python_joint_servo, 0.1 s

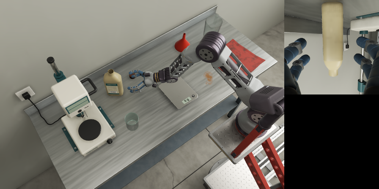R joints -23 48 111 -36 -53 -78, 845 386 119, 58 75 -34, -79 61 -1, 91, tips 18 -54 146, 18 54 147, -18 54 147, -18 -54 147. Torso joints 506. Base. Camera 97 792 1377, 43 -28 -86, -57 -82 -2
arm.servo_j([-0.398, 0.834, 1.944, -0.622, -0.920, -1.356])
arm.gripper.move(0.091)
arm.move_thumb(0.018, -0.054, 0.146)
arm.move_index(0.018, 0.054, 0.147)
arm.move_middle(-0.018, 0.054, 0.147)
arm.move_ring(-0.018, -0.054, 0.147)
torso.move(0.506)
base.move(0.000, 0.000, 0.000)

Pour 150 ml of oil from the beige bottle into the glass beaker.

arm.servo_j([-0.398, 0.835, 1.943, -0.621, -0.920, -1.356])
